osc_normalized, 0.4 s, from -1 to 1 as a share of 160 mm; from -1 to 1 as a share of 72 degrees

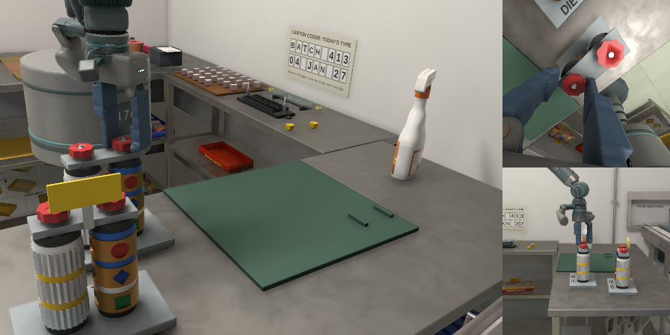R 510 -357 192, 0 0 -100, -99 -17 0, 45. Camera 1083 -844 477, -48 78 -41, 83 55 7

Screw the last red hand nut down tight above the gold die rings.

[0.020, -0.007, -0.004, 0.002, 0.000, 0.100, 0.50]
